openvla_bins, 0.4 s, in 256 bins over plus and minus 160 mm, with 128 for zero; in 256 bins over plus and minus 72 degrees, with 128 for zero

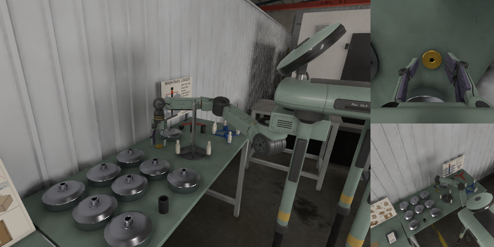R -162 116 1266, -4 96 28, -96 -11 26, 62. Base. Camera 568, 2 -94 -33

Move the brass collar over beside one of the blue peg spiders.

128 135 131 128 128 128 73 128 128 128
